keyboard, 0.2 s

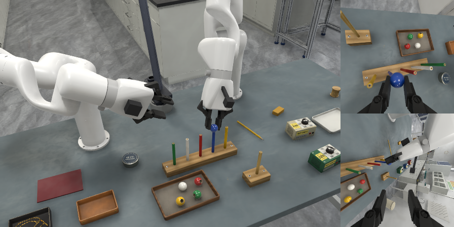R -51 506 697, 83 50 26, 48 -87 13, 44. L 115 650 794, -16 87 -47, -95 -27 -17, 26. Camera 1653, -3 61 80, 100 5 0

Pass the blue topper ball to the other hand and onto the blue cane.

L> a1 f4 x9
